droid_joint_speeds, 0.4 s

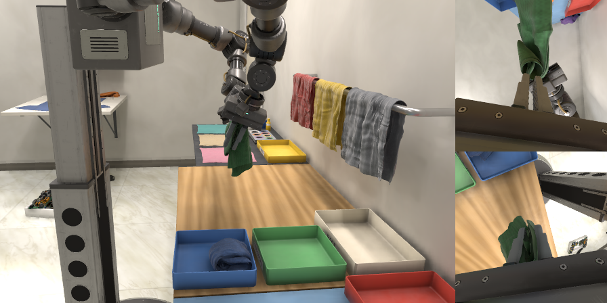R joints 95 25 -125 115 -49 13 -93, 364 -149 268, -36 18 -91, -93 -2 37, 14. L joints 71 30 -130 110 25 10 -150, 375 -29 307, -5 -98 -18, 90 -12 42, 8. Torso joints 942. Base. Camera 362 -1164 537, -1 96 -28, 100 1 1

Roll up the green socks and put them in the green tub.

[0.00, 0.02, -0.01, 0.00, 0.00, 0.00, -0.02, 0.92, 0.00, 0.00, 0.00, 0.00, 0.00, 0.00, 0.00, 0.92, 0.000, 0.000, 0.000, 0.000]
